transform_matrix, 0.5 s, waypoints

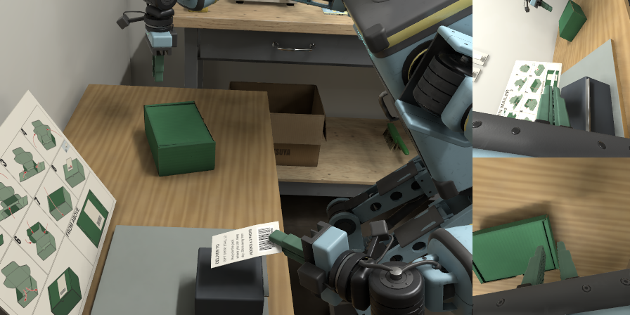R 666 -103 883, 4 1 -100, 29 -96 0, 20. L 401 523 890, 68 -71 -18, -25 1 -97, 0. Base. Camera 496 1166 1450, -3 -84 -54, -100 0 5
right matrix: 0.956 0.289 0.042 0.666 0.289 -0.957 0.009 -0.103 0.042 0.004 -0.999 0.883; gripper: 0.020
left matrix: -0.691 -0.253 0.677 0.401 -0.702 0.010 -0.712 0.523 0.173 -0.967 -0.184 0.890; gripper: 0.000
base: 0.000 0.000 0.000

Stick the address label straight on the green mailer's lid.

right matrix: 0.956 0.290 0.042 0.666 0.289 -0.957 0.009 -0.103 0.042 0.004 -0.999 0.883
left matrix: -0.664 -0.252 0.704 0.419 -0.727 -0.001 -0.687 0.464 0.174 -0.968 -0.183 0.891
